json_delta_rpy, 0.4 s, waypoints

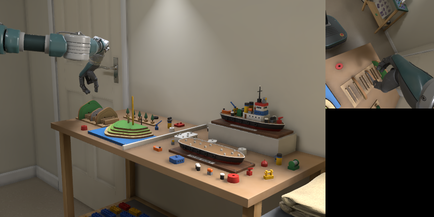R 600 -149 963, 19 -17 -97, -21 96 -20, 34, tips 15 22 124, 23 71 125, 7 71 126, -10 40 66, -21 40 59. Base. Camera -659 -1551 1279, 77 60 -21, 61 -79 0

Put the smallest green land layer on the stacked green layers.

{"arm": {"position": {"x": 43.0, "y": 80.1, "z": -43.8}, "rotation": {"roll": 9.4, "pitch": 8.7, "yaw": -22.3}, "thumb": {"thumb_x": 0.0, "thumb_y": -0.3, "thumb_z": -0.1}, "index": {"index_x": 0.0, "index_y": 0.4, "index_z": 0.0}, "middle": {"middle_x": 0.0, "middle_y": 0.1, "middle_z": -0.4}, "ring": {"ring_x": -0.1, "ring_y": 0.0, "ring_z": 0.0}, "little": {"little_x": 0.3, "little_y": 0.0, "little_z": 0.1}}, "base": {"forward": -0.1, "left": 0.0, "turn_left": 0.0}}
